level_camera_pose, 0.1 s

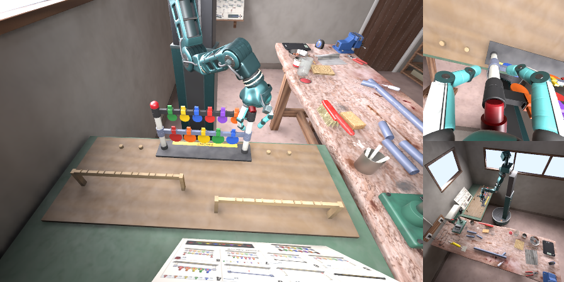R 141 435 532, 0 100 0, -95 0 32, 54, tips 0 -35 152, 31 18 152, -31 18 152. Base. Camera 612, 0 71 71, 100 -1 0
R535609383500600500405500532054t500500500i500500500m500500500 B500500500

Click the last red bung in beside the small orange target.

R535612383500600500405500532055i499500500
